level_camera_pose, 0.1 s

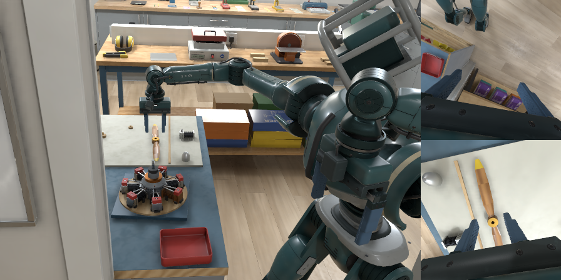R -169 657 1291, 0 100 1, -99 0 -14, 50. L 234 392 501, 0 100 0, 34 0 -94, 110. Base. Camera 743, 3 47 88, 100 -6 0
R458664573500600501401500486050 L559598375500600500534500406110 B500500500

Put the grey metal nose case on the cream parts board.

R459659559500600500403500477050
